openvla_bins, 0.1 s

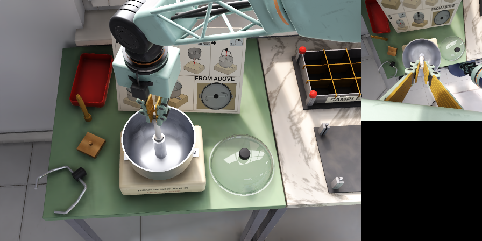R -64 -14 1008, 2 48 88, 95 27 -17, 14. Base. Camera 1206, -2 -48 -88

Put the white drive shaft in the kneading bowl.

128 134 138 128 128 128 1 128 128 128
